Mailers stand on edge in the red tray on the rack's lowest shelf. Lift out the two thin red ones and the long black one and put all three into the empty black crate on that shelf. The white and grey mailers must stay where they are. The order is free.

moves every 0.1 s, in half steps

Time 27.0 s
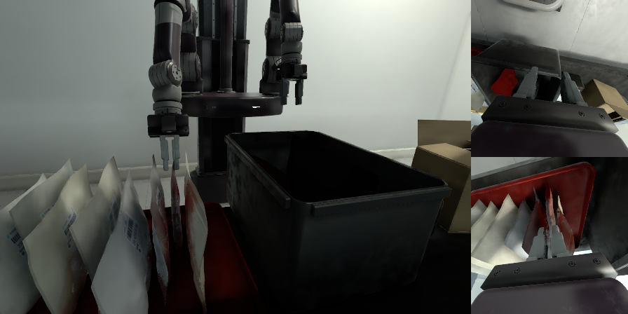C519 R463559386509594466597500526014e456448446 L551525463506598480596500529047e544416520

R510498470
R506496485
hold
hold
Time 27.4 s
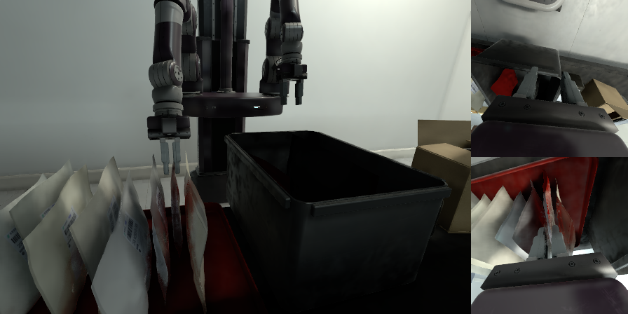C519 R464559382509593466597500526014e457449443 L551525463506598480596500529047e544416520

R499498502498500499494
hold
R500498500500500500500
R500498500499498502496
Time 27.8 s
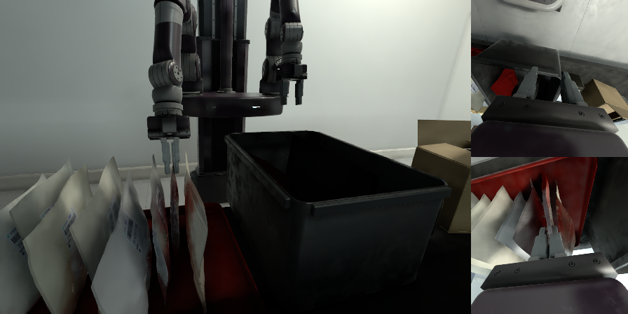C519 R464559382510593465597500526009e456449443 L551525463506598480596500529047e544416520

hold
R499498502500500500497
R499498502500502500497
hold
